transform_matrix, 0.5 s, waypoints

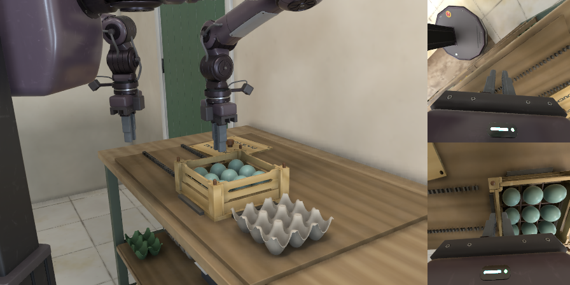R 393 -293 115, 1 -1 -100, -77 -64 -1, 13. L 395 -41 137, 0 0 -100, 100 -4 0, 13. Base. Camera -599 -469 416, 94 18 -28, 18 -98 -3
right matrix: 0.641 -0.768 0.013 0.393 -0.768 -0.641 -0.007 -0.293 0.013 -0.006 -1.000 0.115; gripper: 0.013
left matrix: 0.042 0.999 0.003 0.395 0.999 -0.042 0.004 -0.041 0.004 0.003 -1.000 0.137; gripper: 0.013
base: 0.000 0.000 0.000

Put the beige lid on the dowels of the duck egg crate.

right matrix: 0.640 -0.768 0.010 0.392 -0.768 -0.640 -0.007 -0.292 0.012 -0.003 -1.000 0.136
left matrix: 0.042 0.999 0.004 0.395 0.999 -0.042 0.003 -0.041 0.003 0.004 -1.000 0.137
